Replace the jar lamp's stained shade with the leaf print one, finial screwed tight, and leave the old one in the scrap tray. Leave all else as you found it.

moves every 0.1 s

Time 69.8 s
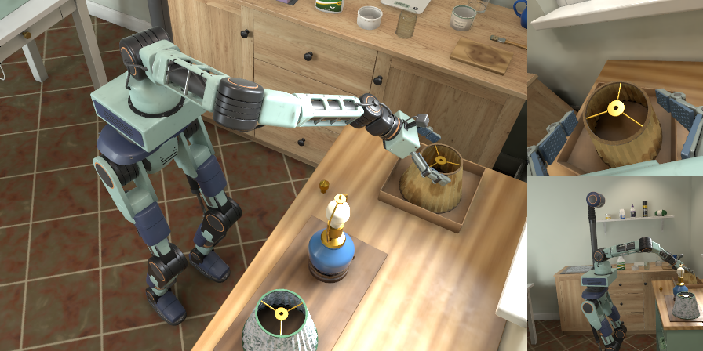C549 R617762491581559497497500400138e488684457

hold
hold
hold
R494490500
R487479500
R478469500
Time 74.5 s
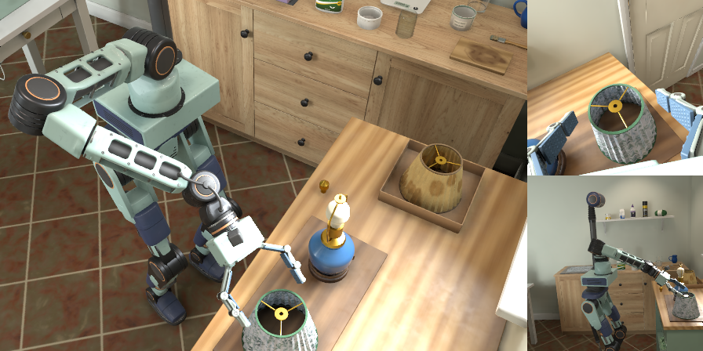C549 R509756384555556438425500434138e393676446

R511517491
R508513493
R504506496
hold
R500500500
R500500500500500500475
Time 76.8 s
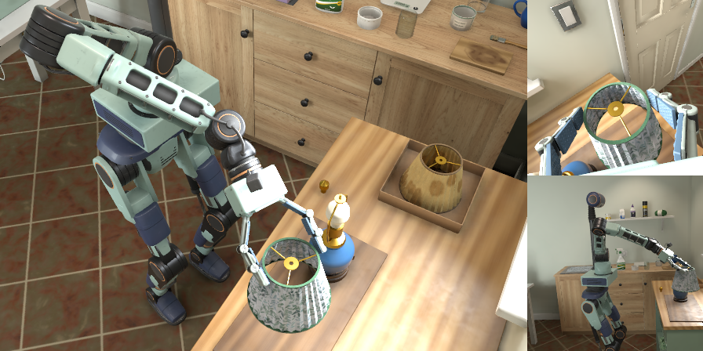C549 R515717387545556430416500446116e406644460

R506447509499507500500e514468529
R506448510499507500500e514472528
R510451515500507500500e515476525
R514455521500508499500
R521467530500508499500
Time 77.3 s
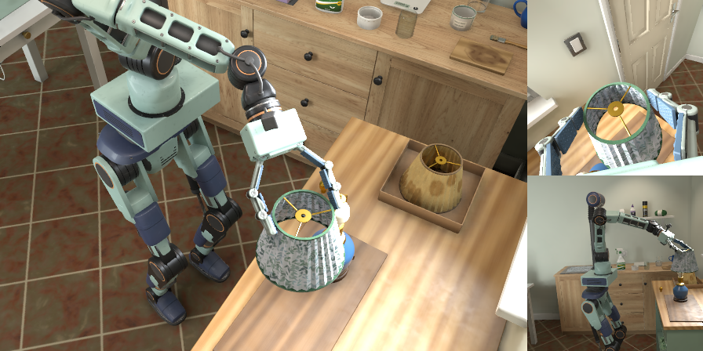C549 R520690394535556425409500458116e415629475

R526479539500507500500
R528491543500506500500e532488514
R529499544500506500500e533493509
R528503542500506500500e534497506
R526504540500505500500e532499504
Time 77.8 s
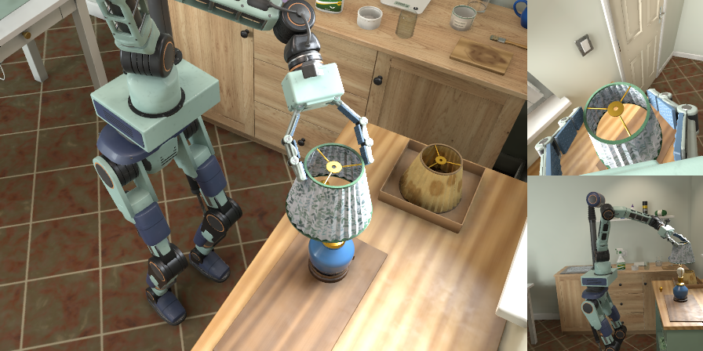C549 R535685417525556421405500470116e432624483

R520503531500504500500e525500501
R514501520
R507501510
R502501503501500500500
hold
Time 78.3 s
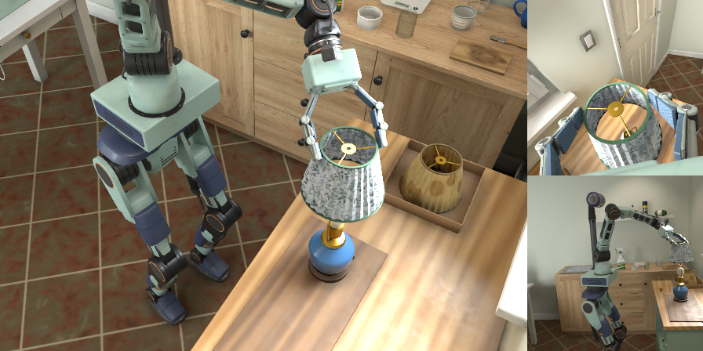C549 R541686427522556420404500474116e441624483

hold
R500508500
R500519501
R500530501
R500535500e510509486
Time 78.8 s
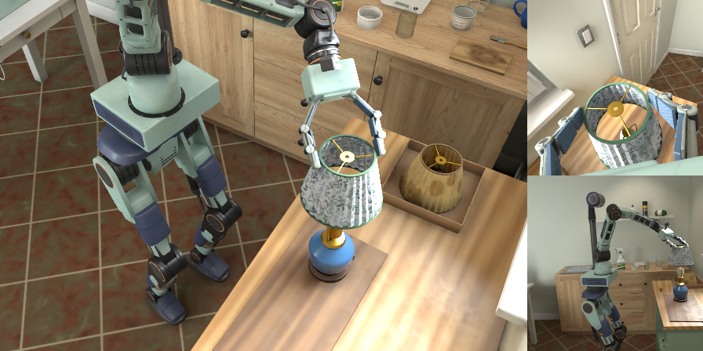C549 R541693427522556420404500474116e443625481

R500536500e511512483
R500535501e511512485
R500527501
R500518501
R500509501
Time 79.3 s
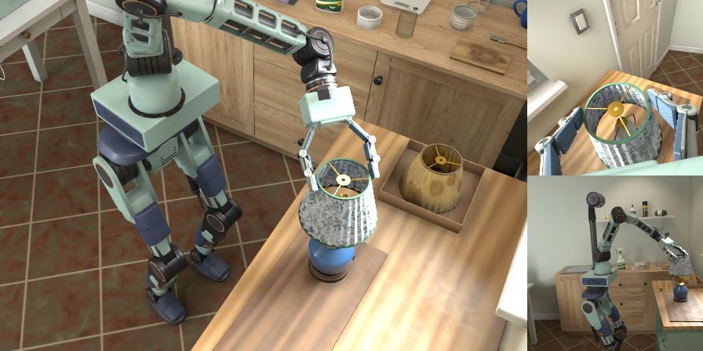C549 R541709428522556420404500474116e448630474

R499503500
hold
hold
R500509500
R500518499
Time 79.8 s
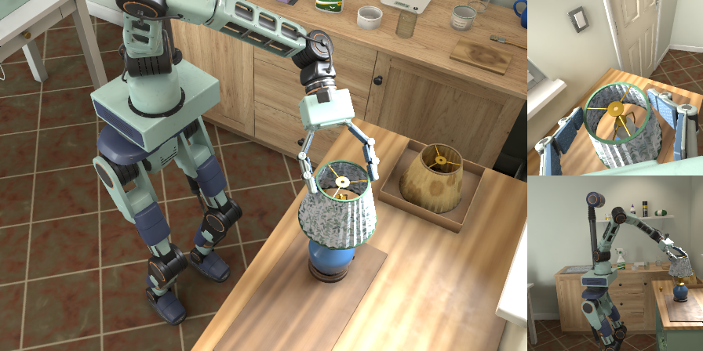C549 R541712428522556420404500474116e449631473

R500521499
R500519499e508510489
R500515500
R500512500
R500510500
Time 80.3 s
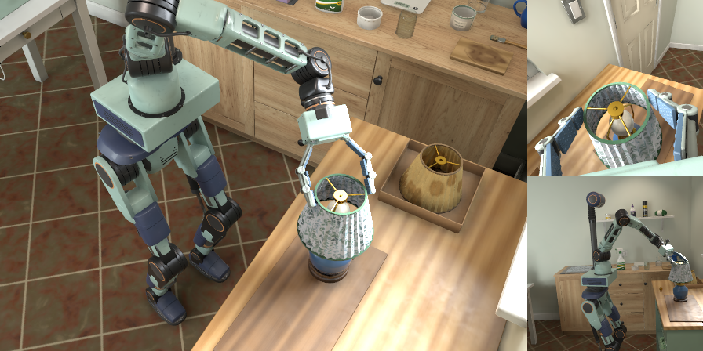C549 R541721427522556420404500474116e452635469

R500509500
R500506500
hold
hold
R500502500500500500522
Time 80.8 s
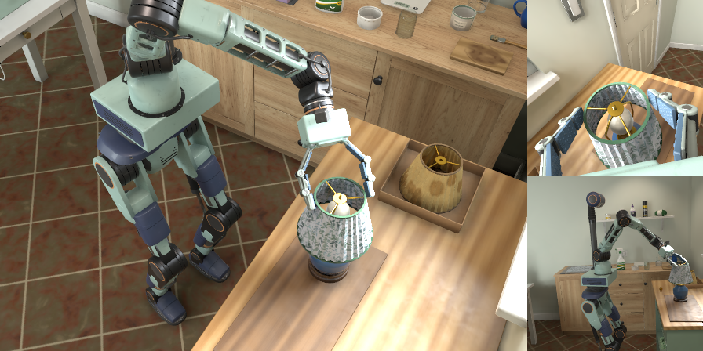C549 R541723427522556420404500474116e453636468

hold
hold
hold
hold
hold
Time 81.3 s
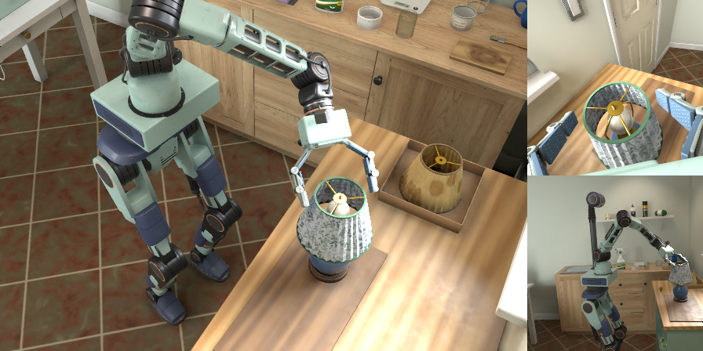C549 R541724427522556420404500474138e454636468

hold
hold
R497493510
R495485520
R494480532e494485518
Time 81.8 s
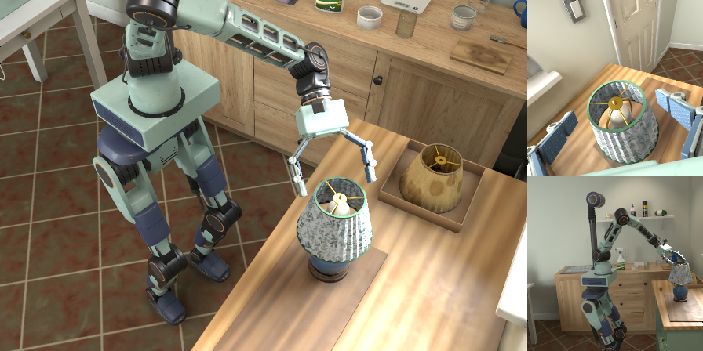C549 R539719433522555420404500473138e452633471

R494481540502500501489e494485520
R497491545508500502500e496489515
R501502548514499504479e499496507
R505511549517498505500e504502499
R507516550517498505488e509506494
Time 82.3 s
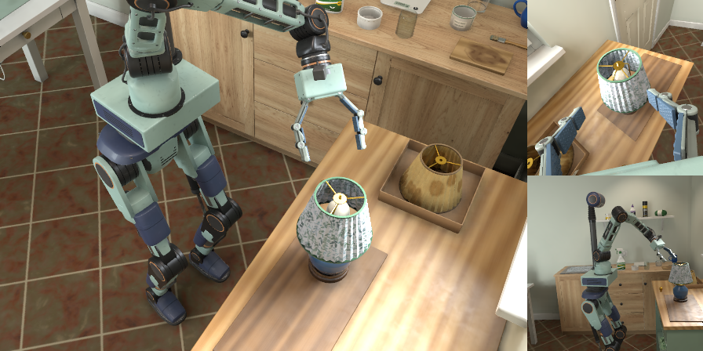C549 R539718459520571433404500471115e451629477

R506520547517498505500e513510490
R506525544518498506484e514514486
R505530536518498506500e515518482
R504535530517498505486e515522479
R503540524517498505500e515526476
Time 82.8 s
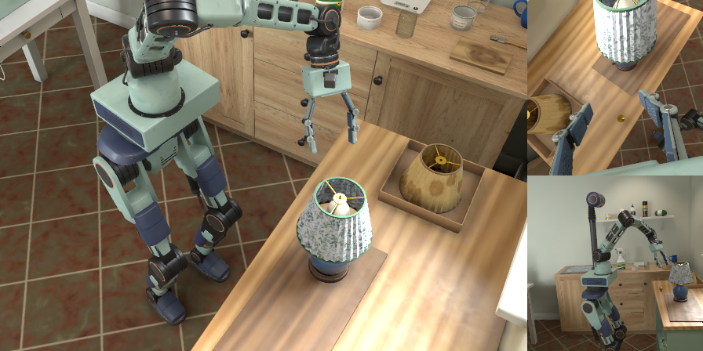C549 R541734479513590459405500468085e459637470

R502543519517498505486e514530474
R501547514517499505500e513534473
R501549510517499506486e512538473
R501549509517498505500e510540474
R500547508515498505493e509540477
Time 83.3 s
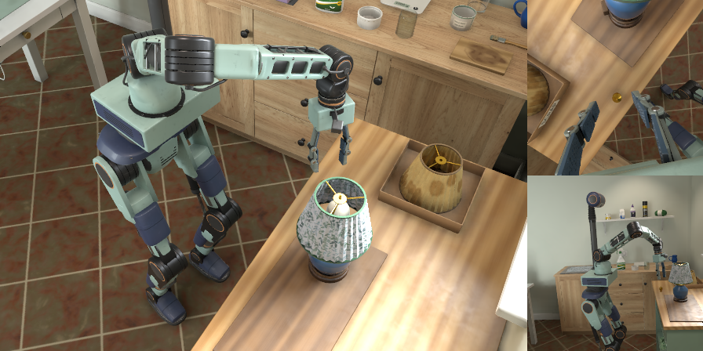C549 R542760486503599490406500465064e467656456

R500536506512499504500e506533483
R501523504508500502500e503522489
R500512502
R500504501501500500500
hold
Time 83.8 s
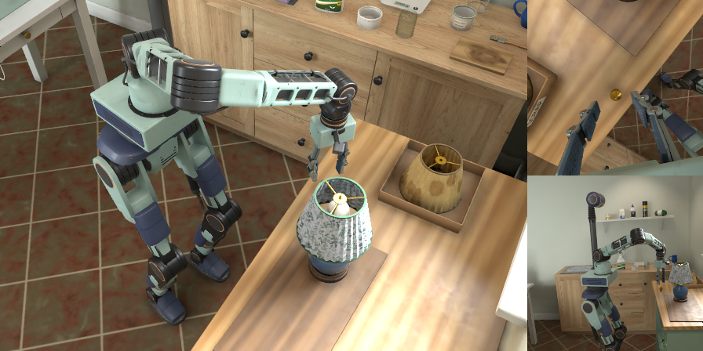C549 R542769488500600500406500465063e469667451

hold
R499509500500500500497
R498519501500500500489
R499526502
R500528501
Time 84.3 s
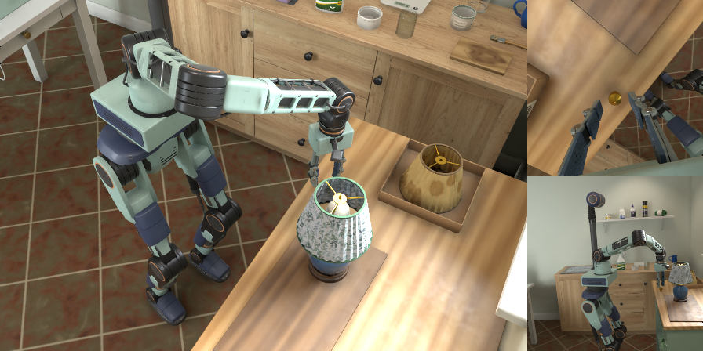C549 R542776489500600500406500465052e471670450

R500525500e506515497
R500517499
R500509500
hold
hold
R499500500500500500460
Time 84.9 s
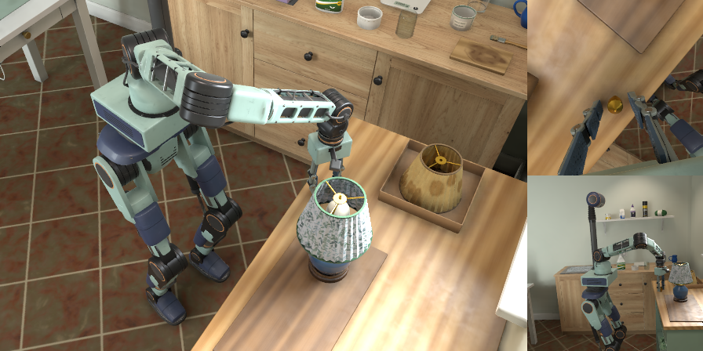C549 R542784489500600500406500465052e473675449

R500500500500500500460
R500500500500500500460
R500500500500500500460
R500500500500500500467
hold
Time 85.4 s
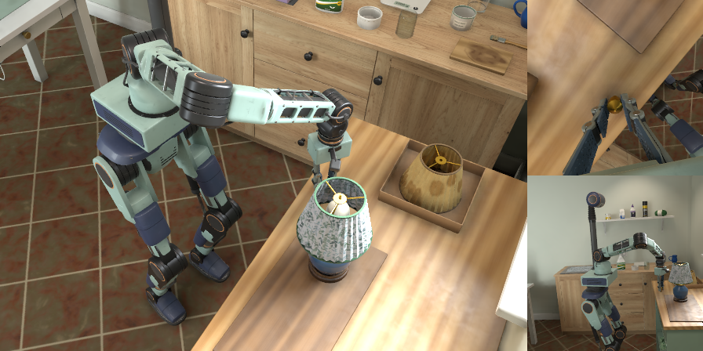C549 R542784489500600500406500465025e473675450

hold
hold
R500487500
R500474500
R500461499500499500500e488481502
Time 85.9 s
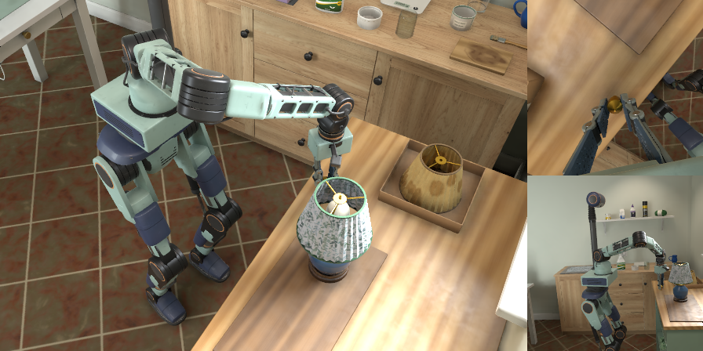C549 R542779489500600500406500465025e472671450

R499455499500497500500e486480502
R500450498500494500500e485479503
R500448497500491500500e485479504
R500447496500490501500e486481505
R500447496500490501500e488483505
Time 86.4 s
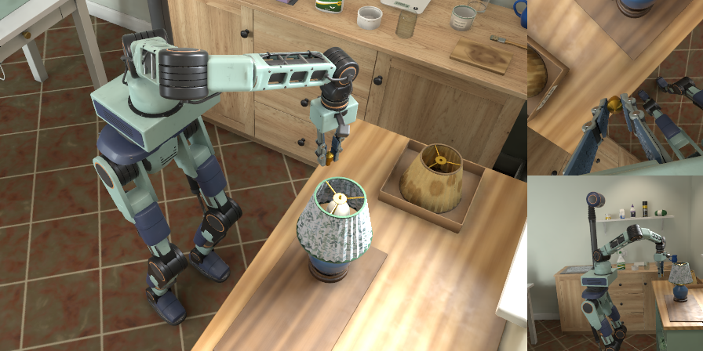C549 R542752487500600500411500454025e463660452

R500447496500490501500e489484506
R500448495500490500500e491485506
R500447492500490500500e491486506
R500449488500489501500e493489505
R500453480499488501500e494492504
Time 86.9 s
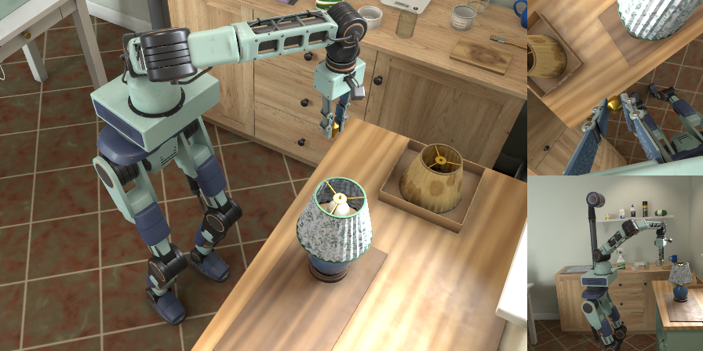C549 R542723483500600500422500437025e458652455

R500457472499487500500e495496501
R499465463500486500500
R499474456500486500500
R499484450499487501500
R500490449499487501500
